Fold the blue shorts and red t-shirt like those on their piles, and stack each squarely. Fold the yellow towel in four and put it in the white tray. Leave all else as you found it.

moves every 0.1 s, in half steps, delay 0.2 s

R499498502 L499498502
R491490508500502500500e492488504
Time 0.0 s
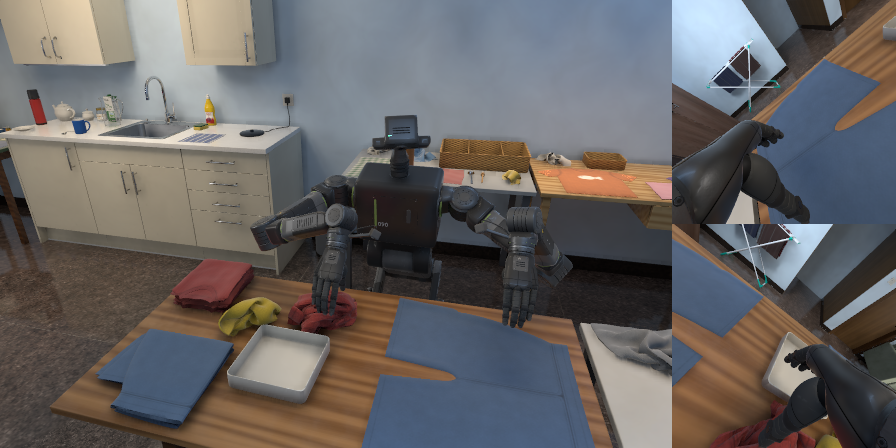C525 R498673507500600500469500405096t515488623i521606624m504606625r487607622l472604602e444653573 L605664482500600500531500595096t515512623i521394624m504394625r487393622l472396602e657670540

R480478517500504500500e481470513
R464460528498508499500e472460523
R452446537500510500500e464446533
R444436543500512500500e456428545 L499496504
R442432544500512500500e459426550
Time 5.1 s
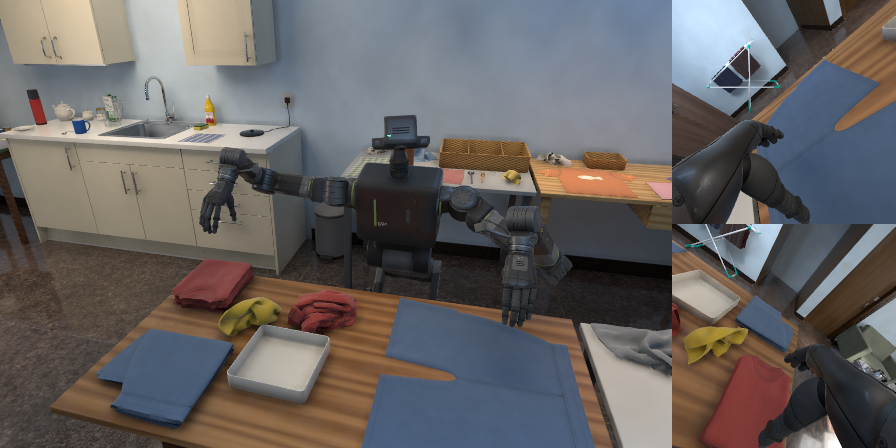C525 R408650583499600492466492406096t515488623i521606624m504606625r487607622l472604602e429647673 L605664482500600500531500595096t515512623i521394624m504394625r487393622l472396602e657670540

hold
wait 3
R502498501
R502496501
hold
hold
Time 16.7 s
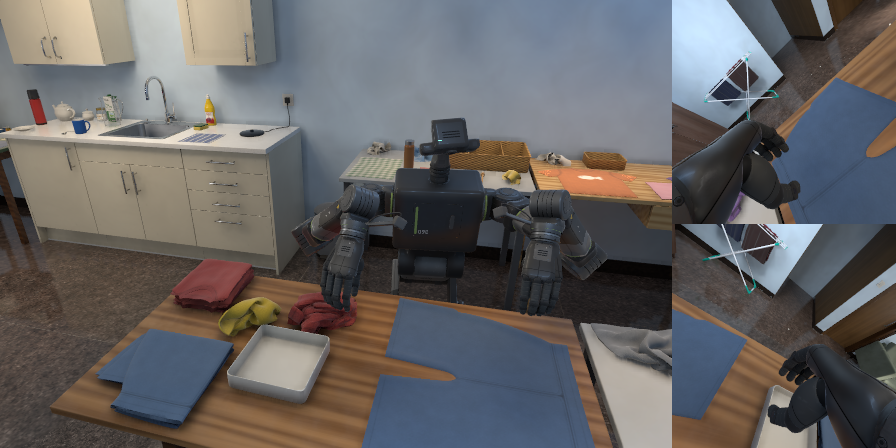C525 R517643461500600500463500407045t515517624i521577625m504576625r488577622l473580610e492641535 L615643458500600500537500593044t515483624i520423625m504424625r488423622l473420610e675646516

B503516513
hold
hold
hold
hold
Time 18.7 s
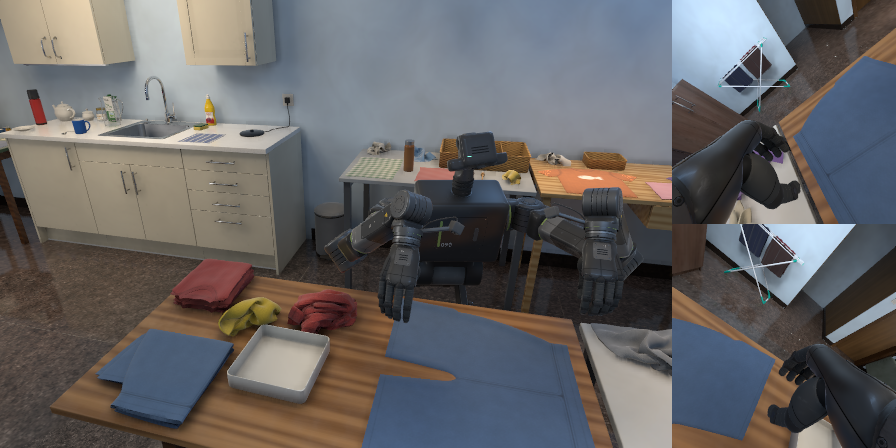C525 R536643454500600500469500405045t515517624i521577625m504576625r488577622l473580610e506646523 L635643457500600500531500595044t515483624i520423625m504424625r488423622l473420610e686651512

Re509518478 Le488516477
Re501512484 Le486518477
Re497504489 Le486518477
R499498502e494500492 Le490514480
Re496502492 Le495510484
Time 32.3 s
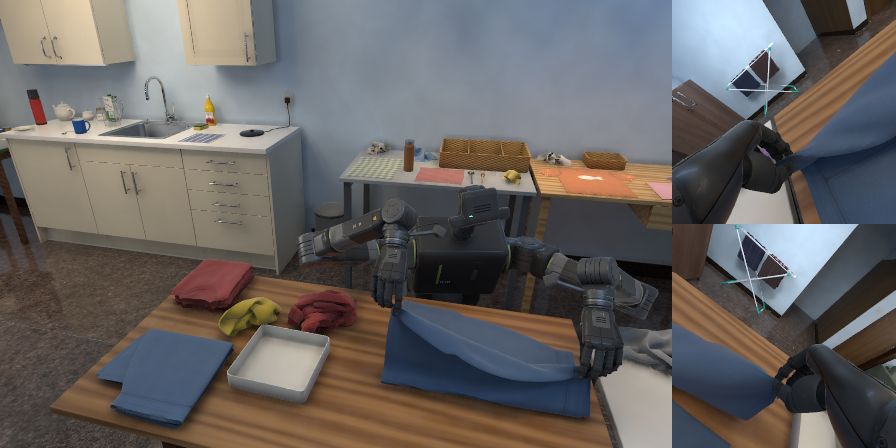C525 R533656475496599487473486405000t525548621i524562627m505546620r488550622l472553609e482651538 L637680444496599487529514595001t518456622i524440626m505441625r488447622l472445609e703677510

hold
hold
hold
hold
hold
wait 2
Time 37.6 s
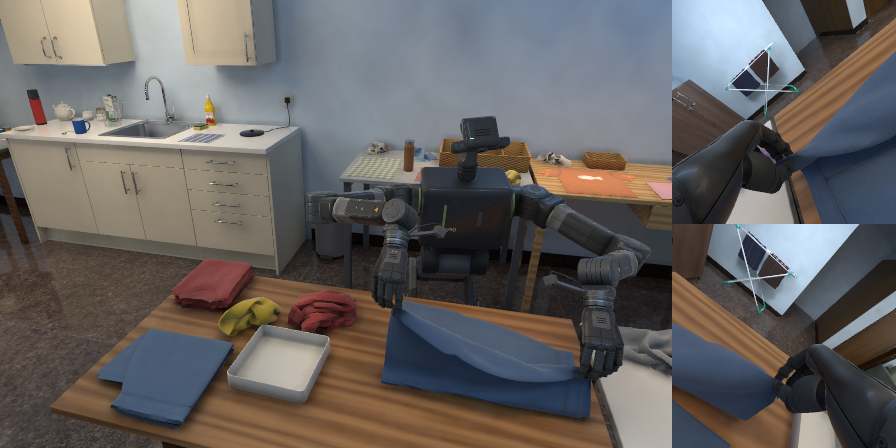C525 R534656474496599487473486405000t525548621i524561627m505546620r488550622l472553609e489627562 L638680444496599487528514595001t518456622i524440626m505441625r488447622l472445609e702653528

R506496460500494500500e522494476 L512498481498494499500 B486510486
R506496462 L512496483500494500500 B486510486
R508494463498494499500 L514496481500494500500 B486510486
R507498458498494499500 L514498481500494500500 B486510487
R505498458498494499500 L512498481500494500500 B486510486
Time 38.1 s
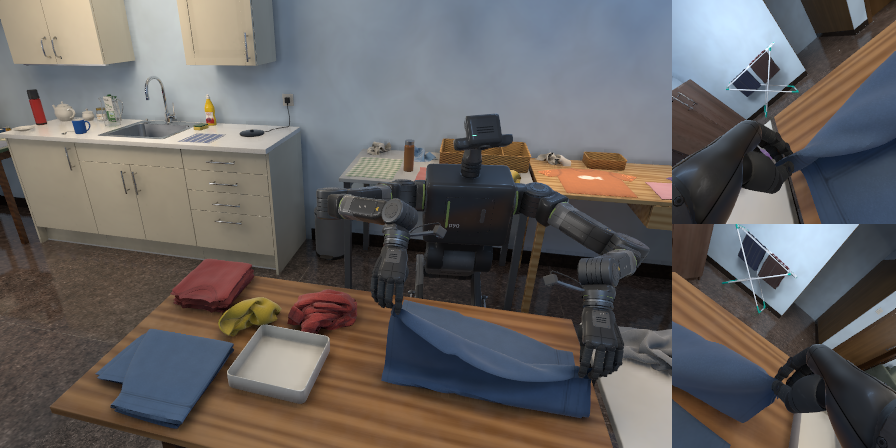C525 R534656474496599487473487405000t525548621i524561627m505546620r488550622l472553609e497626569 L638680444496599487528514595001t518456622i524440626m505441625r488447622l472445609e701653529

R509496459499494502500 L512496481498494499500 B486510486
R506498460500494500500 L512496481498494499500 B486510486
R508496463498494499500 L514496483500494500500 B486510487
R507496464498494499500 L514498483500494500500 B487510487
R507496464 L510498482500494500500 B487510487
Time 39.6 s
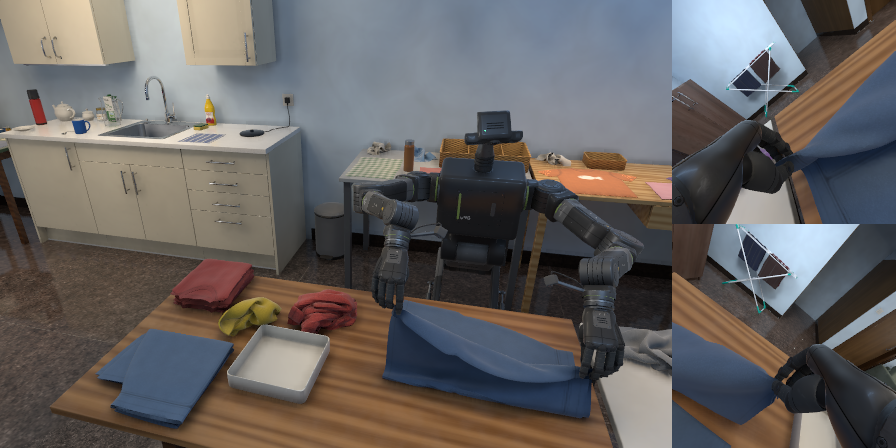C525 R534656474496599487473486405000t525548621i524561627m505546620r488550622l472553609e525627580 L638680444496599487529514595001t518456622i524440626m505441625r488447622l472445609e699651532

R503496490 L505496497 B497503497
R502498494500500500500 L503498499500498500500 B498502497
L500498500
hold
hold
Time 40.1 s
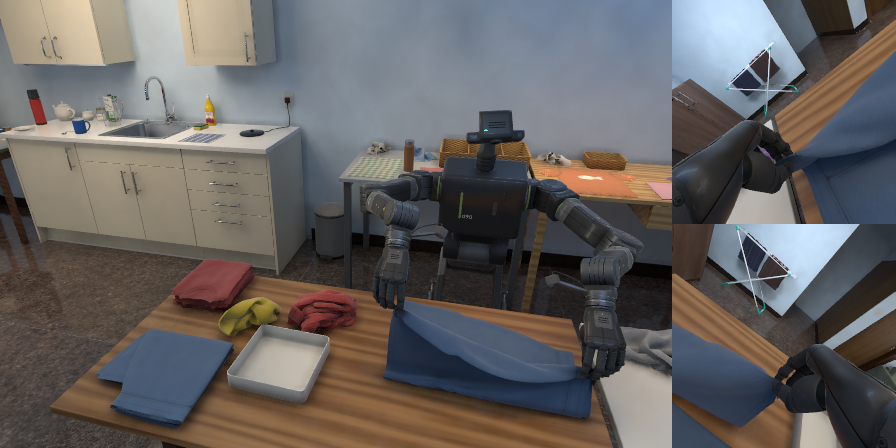C525 R534656474496599487473486405000t525548621i524561627m505546620r488550622l472553609e529627580 L638680444496599487528513595001t518456622i524440626m505441625r488447622l472445609e698651532

hold
hold
hold
hold
hold
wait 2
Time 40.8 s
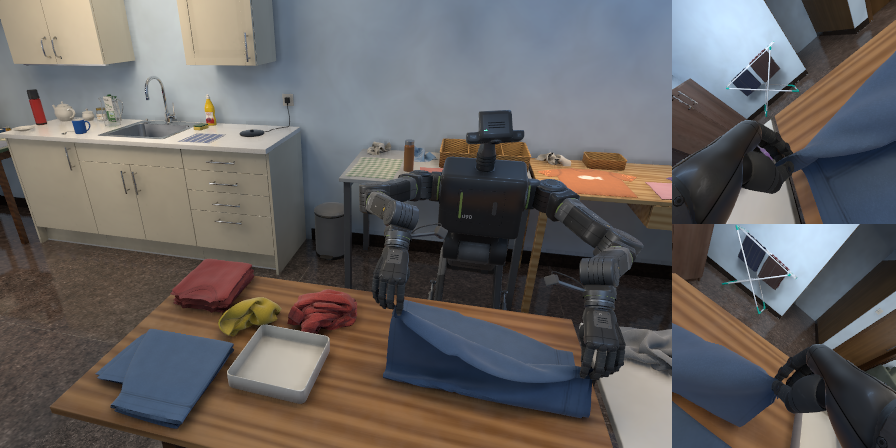C525 R534656474496599487473486405000t525548621i524561627m505546620r488550622l472553609e529627580 L638680444496599487528514595001t518456622i524440626m505441625r488447622l472445609e698651532

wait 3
R504490514 L499492508497500501500
R507482525496502501500 L502488513496502501500
R508468540493504502500 L506482521496502501500
R511464552493504502500 L507480525493502502500
R515466557493504502500 L505482529492504504500
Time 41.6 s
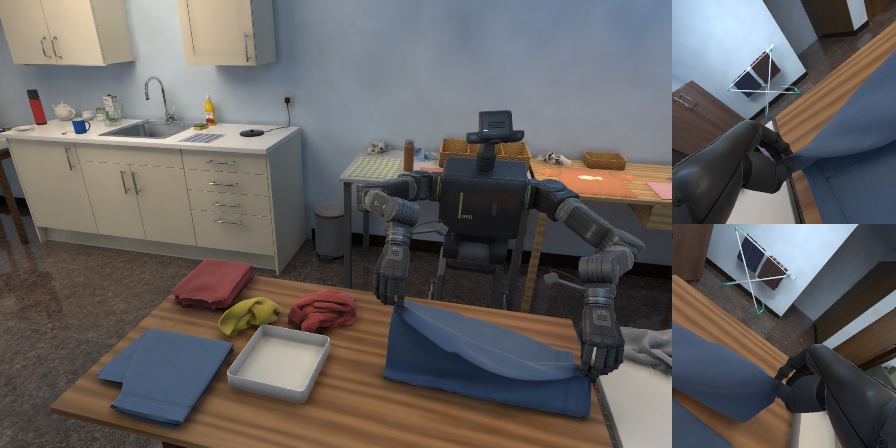C525 R535653477495599484472484405000t525548621i524561627m505546620r488550622l472553609e525626584 L639678446496599485529516594001t518456622i524440626m505441625r488447622l472445609e701651532

R517476558493504502500 L507486530492504504500
R517486558493502502500 L507490530493502502500
R517496560495500503500e467496538 L507498532493500502500
R517510560496500501500 L508504534493500502500
R518518562496500501500 L510508535
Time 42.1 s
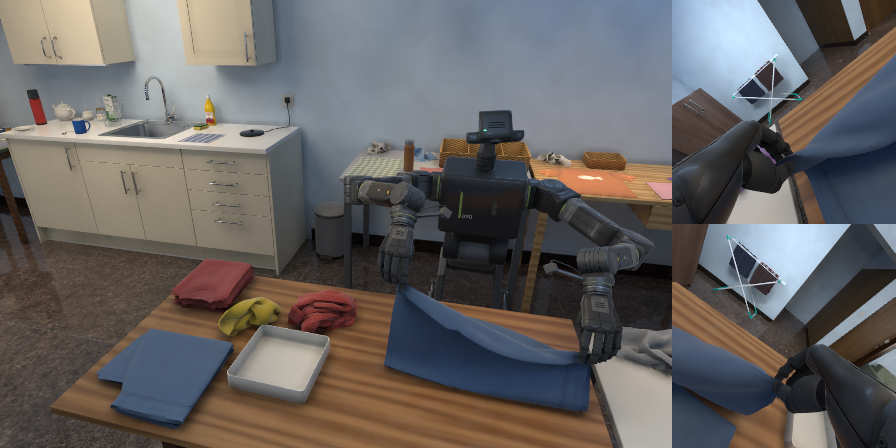C525 R539648491493597478470477407000t525548621i524561627m505546620r488550622l472553609e515625594 L640676452493597479530523593001t518456622i524440626m505441625r488447622l472445609e710653535

R519524560496500501500 L510510535495500503500
R518524562493500502500 L510512535495500503500
R519526560 L510512535493500502500
R519528560495500503500e479508533 L510512535493500502500
R518532556495500503500 L510514535
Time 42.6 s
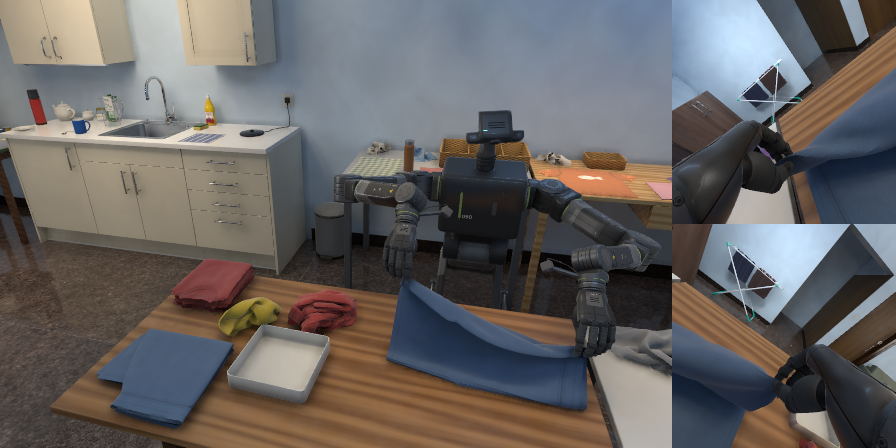C525 R544654506491596473470472409000t525548621i524562627m505546620r488550622l472553609e507628604 L643679460491596473529528591001t518456622i524440626m505441625r488447622l472445609e718657539

R518534556493500502500 L511514533496500501500
R517540552496500501500 L507516532493500502500
R514544548496500501500 L505518529
R513548544496500501500 L508520528495502503500
R513550544496500501500 L508522528496502501500e522506515
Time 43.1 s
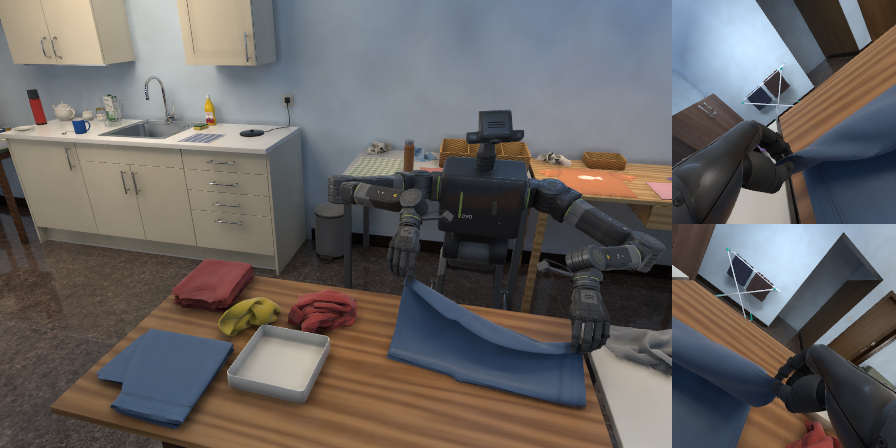C525 R548664519490594468471467410000t525548621i524562627m505546620r488550622l472553609e503632612 L645683468490594468529533590000t518456622i524440626m505441625r488447622l472445609e725660544

R514550542496500501500 L508522528495500503500e522506515
R512550542495500503500 L506522527495500503500
R513552540495500503500 L507522525495500503500
R513556538495500503500e494526513 L507522523494500500500
R510556535e497526510 L505522523496500501500
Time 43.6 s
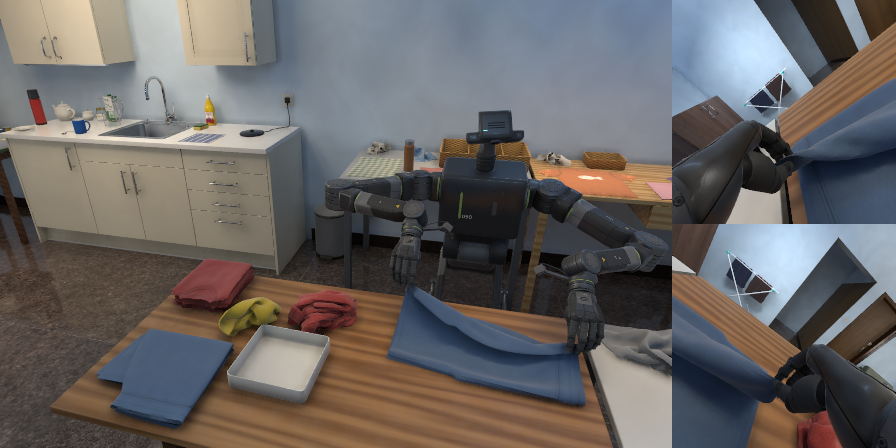C525 R551677529488593464471462412000t525549621i524562627m505546620r488550622l472553609e500640616 L646689474488593464529538588000t518456622i524440626m505441625r488447622l472445609e730662548

R509558532496500501500e497528510 L505524523496500501500
R508560528 L505526518
R509560526496498501500 L505524516496500501500
R506548521 L504518514
R505536516497500501500 L502514513497500501500
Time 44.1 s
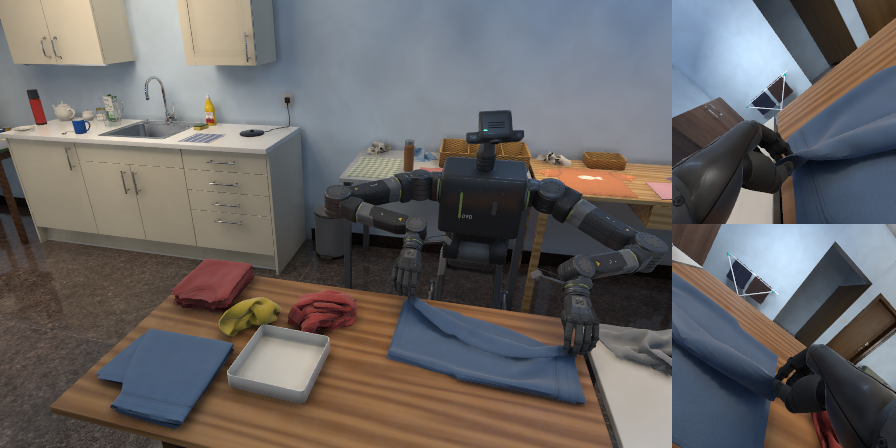C525 R553692536487591461472459413000t525549621i524562627m505546620r488550622l472553609e500647618 L648695478488591461529541587000t518456622i524440626m505441625r488447622l472445609e733665551

R503518509 L502506507
L501502503
hold
hold
hold
R501500504497500501500 L501500504497500501500
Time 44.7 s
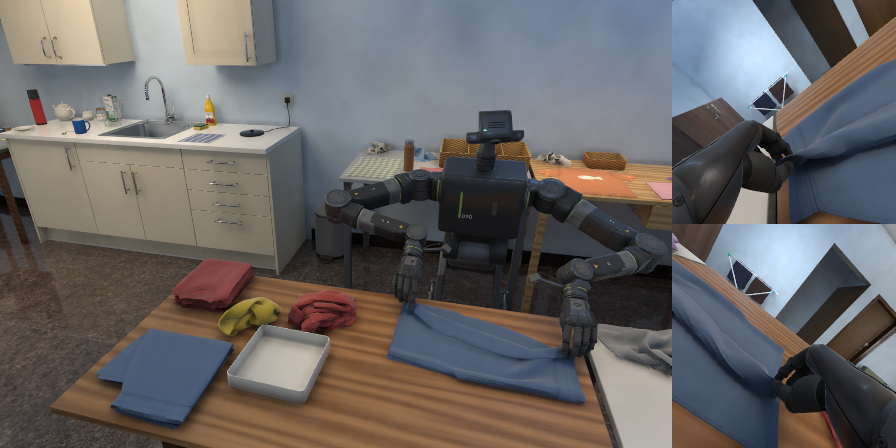C525 R554697538487591460472458414000t525549621i524562627m505546620r488550622l472553609e500651619 L648698480487591460528542586000t518455622i524440626m505441625r488447622l472445609e734667553

R500504506493500502500 L502504507493500502500
R501508509493500502500 L501506509491500501500
R501506509493500502500 L502504507493500502500
R500504506 L501502504
R501502504497500501500 L501500503497500501500
hold
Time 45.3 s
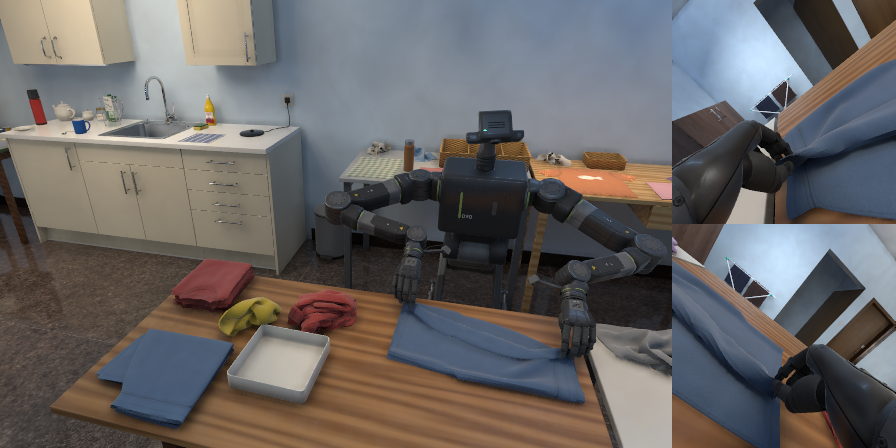C525 R554699539486589456473454416000t525549621i524562627m505546620r488550622l472553609e500653620 L648699481486589456528546584000t518455622i524440626m505441625r488447622l472445609e735668554

hold
hold
Rt495523487i496476490m500501501r500501500 Lt501475487i495520492m499510496r500499500
Rt493509495i496484494m500505502r500504500l500504500 Lt499488495i496513495m499507497r500497500l500498500
Rt490493502i496493498m499510504r500507500l500506500 Lt498504501i498505498m499503499r500495500l500495500
Rt488487503i495497499m499511504r500508500l501506500 Lt499509503i500503500m500501500r500495500l500495500
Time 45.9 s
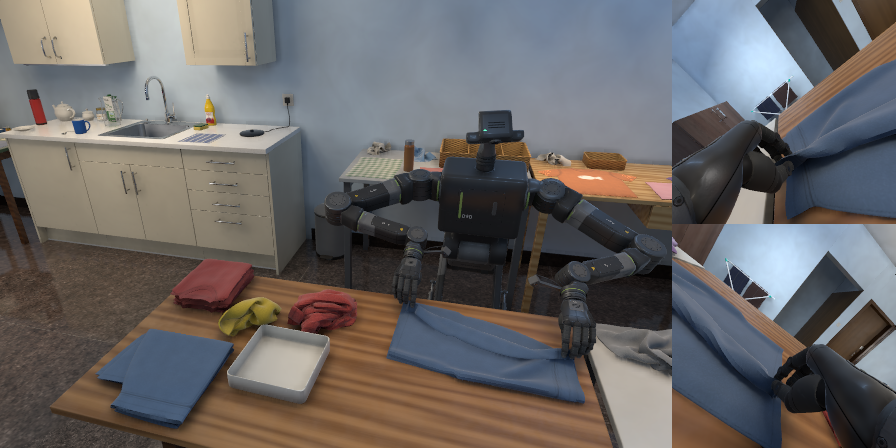C525 R554699539485588455473453416000t527548621i527561627m505548621r488551622l472553609e500653620 L648699481485588455527547584001t516455622i521439626m504441626r488446622l472444609e735668554

Rt490486503i498497498m499509503l500505500 Lt499510503i500503500
Rt494489502m500506502l500503500 Lt499507502i500502500m501501500
Rt499493501i499504500m500505501r500504500l500506500 Lt499509500i500497499m501496499r500495500l500495500
Ri500505501m500504500r500504500 Lt500505500i500496500m500496500
Rt502499500 Lt500502500i500496500m500496500
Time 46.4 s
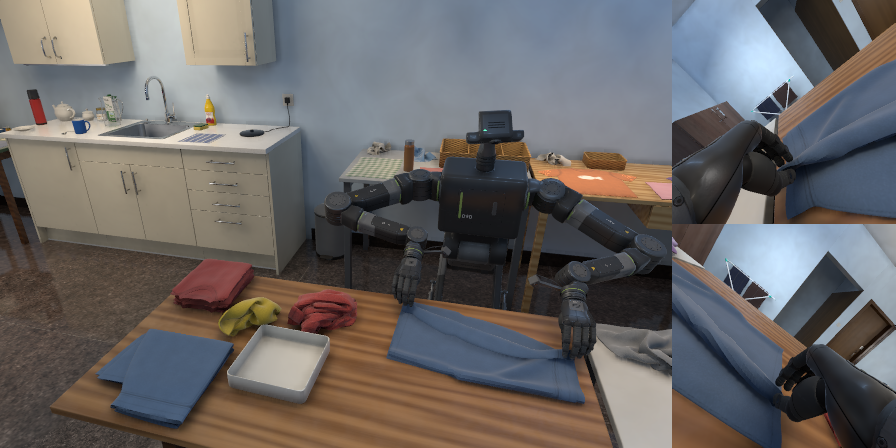C525 R554699539485588455473453416013t513532625i521558625m504561626r488560622l472561609e500653620 L648699481485588455527547584011t515468625i521442626m504441625r488440622l472439609e735668554

Ri500502500 Lt501499500i500498500
hold
hold
Rt500496500i500504500m500504500r500505500l500505500 Lt500503500i500495500m500496500r500496500l500496500
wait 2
Rr500501500l500501500 Li500499500
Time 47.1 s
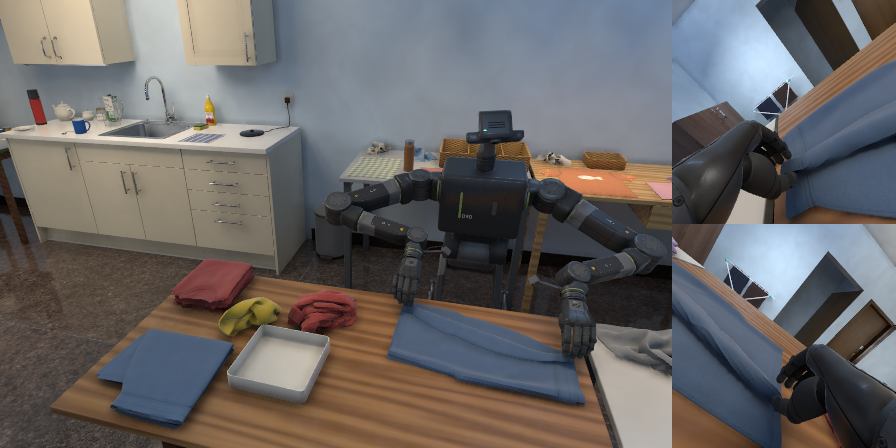C525 R554699539485588455473453416022t515528625i521565625m504566625r488566622l472568609e500653620 L648699481485588455527547584022t515472625i521434625m504434625r488434622l472432609e735668554

hold
hold
Rt500495500i500505500m500504500r500504500l500504500 Lt500505500i500496500m500496500r500496500l500495500
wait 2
Ri500501500
hold
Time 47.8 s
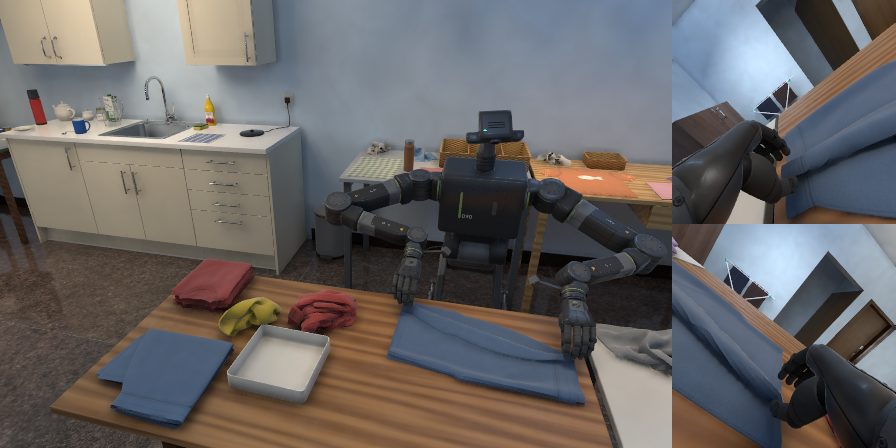C525 R554699539485588455473453416034t515523625i521571625m504571625r488572622l472573609e500653620 L648699481485588455527547584033t515478625i521429625m504429625r488429622l472426609e735668554

hold
Rt500496500i500504500m500504500r500504500l500505500 Lt500504500i500496500m500495500r500495500l501496500
hold
hold
Rl500501500 Ll500499500
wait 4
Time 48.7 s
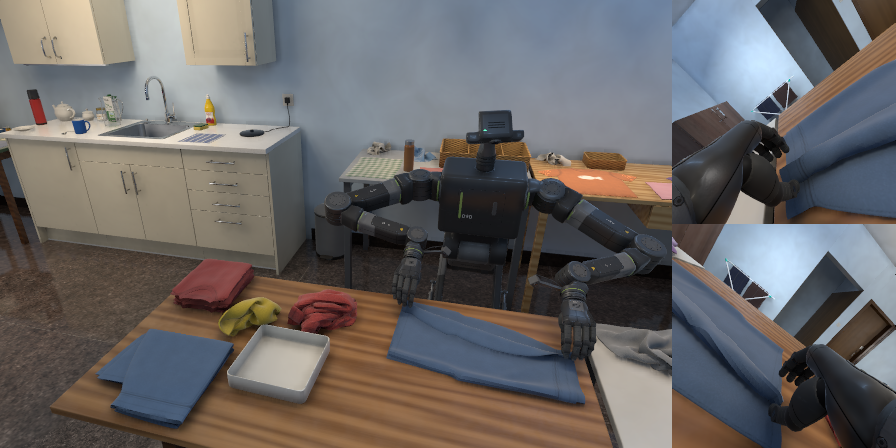C525 R554699539485588455473453416041t515519625i521575625m504575626r488575622l472578609e500653620 L648699481485588455527547584042t515481625i521425625m504424626r488424622l473422609e735668554

R500490506505500497500 L503492509503500499500
R502482513509500497500 L505484516507500498500
R505470516516500495500e496466499 L507470519509500497500
R508462515521500494500 L505462518512500495500
R506452506523500493500 L502454513514500496500
R506450502521500494500 L499452510516500495500
R503448497519500493500 L498450508516500495500
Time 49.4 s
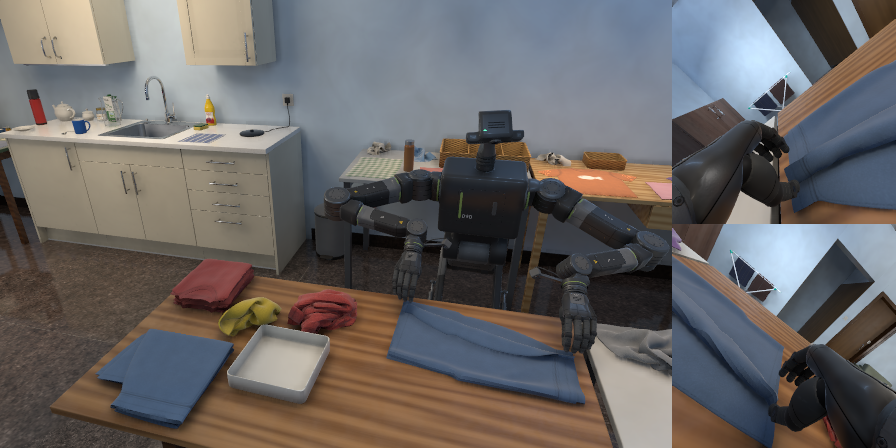C525 R555693542489593466471464411042t515519625i521575625m504575626r488576622l472578609e499646619 L649694484488591462528540587042t515481625i521425625m504424625r488424622l473422609e736664553

R502450494519500493500 L498452508516500495500
R502458494516500495500 L498460506514500496500
R503468499511500497500 L499470504509500497500e492478487
R502482501507500498500 L499484504505500497500
hold
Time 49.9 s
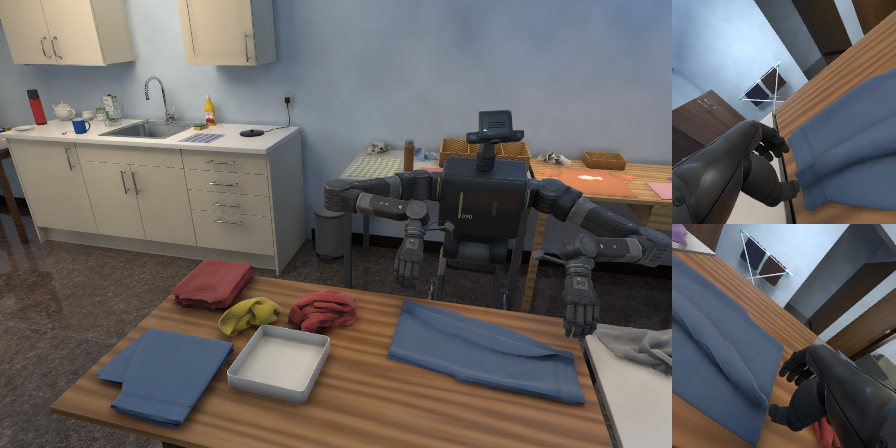C525 R556682541494598482470481407042t515519625i521575625m504575626r488576622l472578609e500638617 L649683486491596474530527591042t515481625i521425625m504424625r488424622l473422609e733658549

hold
hold
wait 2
R501498504
hold
hold
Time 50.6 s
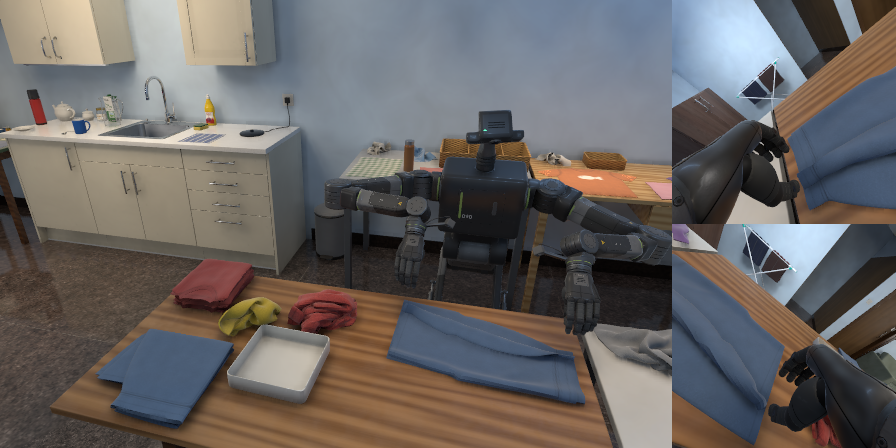C525 R557681542495599484469483406042t515519625i521575625m504575626r488576622l472578609e500638617 L649682486492597475530526592042t515481625i521425625m504424625r488424622l473422609e733657549

hold
R506502487505502497500t500498500i500502500m500502500r500502500l500501500 L487500500507502498500t500502500i500498500m500499500r500499500l500498500
R511506472510504495500l500502500 L471504497514504494500r500498500
R520512452517508493500t500496500i500504500m501504500r500504500l500504500e530490438 L452510493522508490500t500504500i500496500m500496500r500496500l500496500
R523516440521512492500t501498500i500502500m501502500r500502500l500502500 L438516489529512488500t501502500i500498500m500498500r500498500l500499500
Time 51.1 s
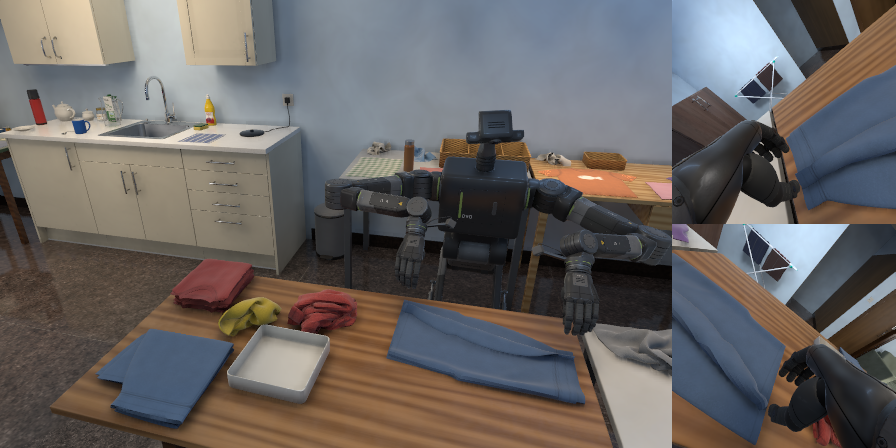C525 R558681539496599487468486406044t514517625i521576625m503576626r488577622l472579609e501638613 L647683486493598480532521592044t514483625i521424625m504424626r488423622l473421609e730657547

R527516433524512491500t501495500i500505500m500505500r500505500l500505500 L432516491531512487500t501505500i500495500m500495500r500495500l500495500
R529518436525512489500t500498500i500502500m500502500r500502500l500501500 L431516493531512487500t500502500i500499500m500499500r500499500l500499500
R528520438526512489500t500494500i500505500m500505500r500505500l501504500 L432518495531512487500t500506500i500495500m500495500r500495500l500497500
R526526445526512489500l500503500 L439524493531512487500i500496500l500497500
R523534453527512488500 L449530494531512487500
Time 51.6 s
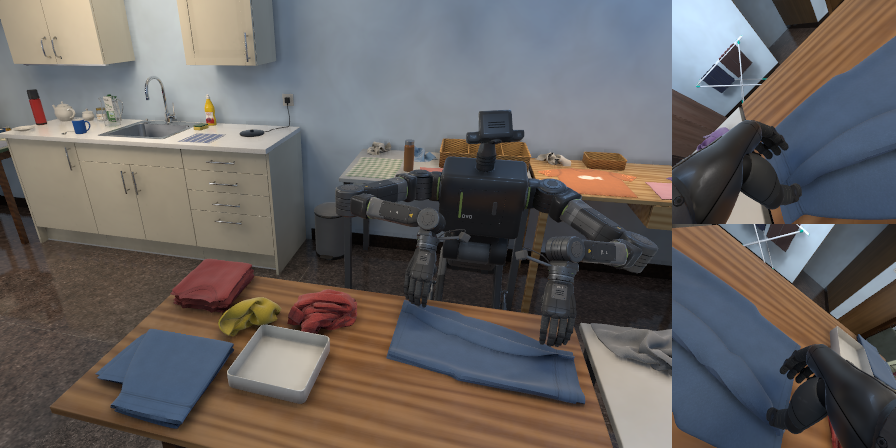C525 R564687524504600509458510410054t515513625i521581625m504581626r487582622l472584609e512637595 L631688485504600507542492591053t515487625i521420625m504419626r488419622l473417609e709656536

R520542464526514485500 L458536495530514486500l500498500
R515540478523512486500r500501500 L470536501523512486500l500499500
R514536490516508490500e524514476 L480530504516508490500
R512526502508504496500 L493524508508504494500
R509520511 L503518511
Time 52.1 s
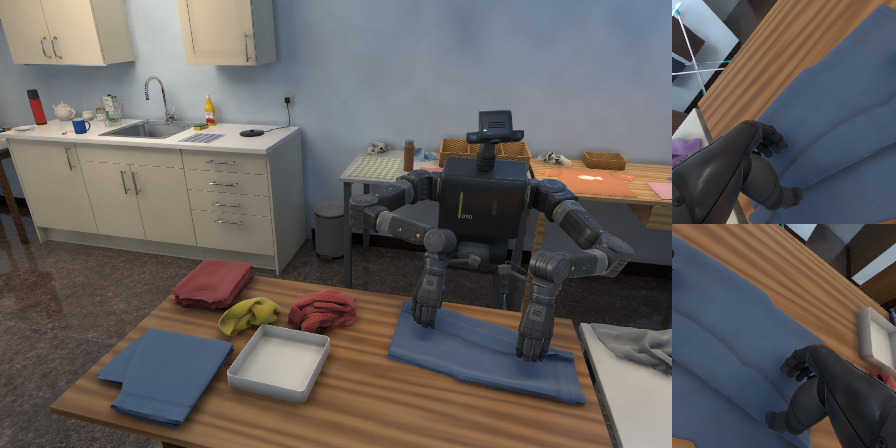C525 R569696516517594529452533419060t515509625i521584625m504584626r487585622l472587609e522641584 L621696485517594528548467581060t515491625i521416625m504416626r488416622l472413609e691656532

R507514513 L507514513
R503510509 L506510508
R503504505
L499500502
hold
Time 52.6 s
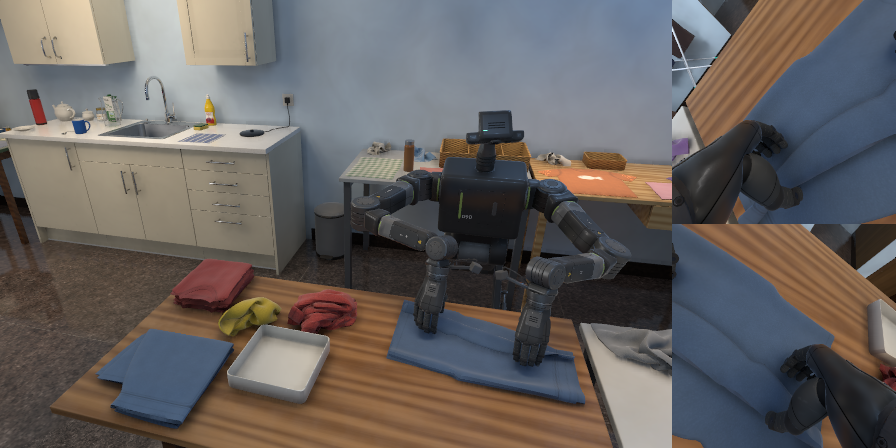C525 R571700518517594529452534419060t515509625i521584625m504584626r487585622l472587609e522643584 L622700486518594530548465580060t515491625i521416625m504416626r488416622l472413609e692658532

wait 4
L499496502
hold
hold
hold
R502498507 L504498508
R507498513 L507498513
R510498520 L512498521
R513498525 L515498526e524498503
